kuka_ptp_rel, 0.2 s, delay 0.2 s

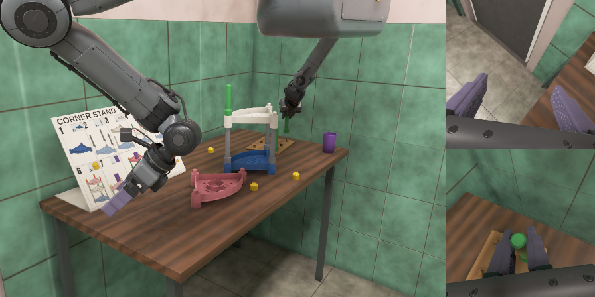R joints 62 64 -122 64 -4 -33 -38, 490 -709 857, 51 -59 -63, -75 -66 1, 20. L joints 64 55 -134 124 -42 -91 8, 275 363 882, 56 44 -70, 62 -78 0, 94. Torso joints 622. Base. Camera -386 782 1245, 62 -72 -31, -76 -65 1

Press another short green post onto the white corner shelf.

R: PTP_REL {A1 0.33, A2 0.26, A3 -0.34, A4 4.20, A5 1.75, A6 -2.59, A7 -2.63}
R: GRIP(0.0)
L: PTP_REL {A1 -0.16, A2 -0.03, A3 0.19, A4 -0.03, A5 0.11, A6 -0.03, A7 -0.16}
